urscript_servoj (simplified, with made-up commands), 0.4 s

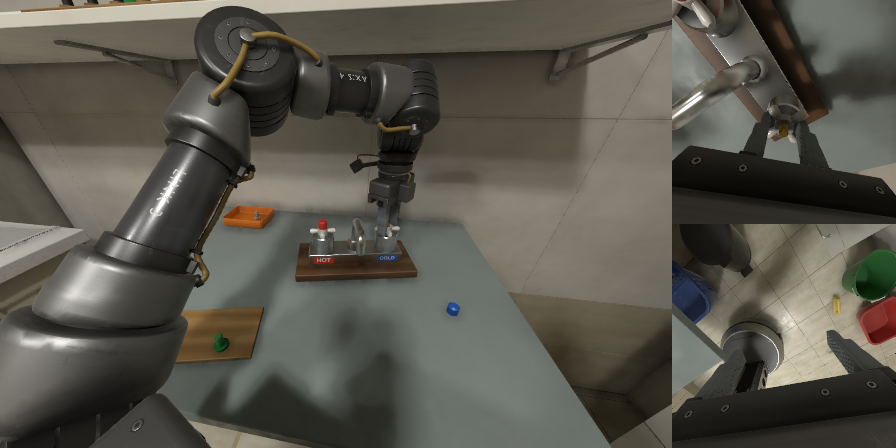R joints -14 141 31 118 -68 46 148, 400 -376 118, 0 0 -100, 0 -100 0, 110. L joints 135 9 -131 77 -71 50 -131, 579 175 104, 0 0 -100, 98 -20 0, 34. Torso joints 466. Base. Head 31 29. Camera 128 46 367, 75 44 -49, 51 -86 0
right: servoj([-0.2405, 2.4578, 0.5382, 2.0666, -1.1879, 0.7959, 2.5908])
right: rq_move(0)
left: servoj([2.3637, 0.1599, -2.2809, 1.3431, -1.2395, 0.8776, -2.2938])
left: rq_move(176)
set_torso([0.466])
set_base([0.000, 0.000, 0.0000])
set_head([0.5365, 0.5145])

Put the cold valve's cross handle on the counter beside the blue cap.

right: servoj([-0.2392, 2.4564, 0.5377, 2.0679, -1.1882, 0.7954, 2.5907])
left: servoj([2.3819, 0.1460, -2.2934, 1.3222, -1.2515, 0.9072, -2.3147])
left: rq_move(211)
set_base([0.000, 0.000, -0.0003])
set_head([0.5354, 0.5150])
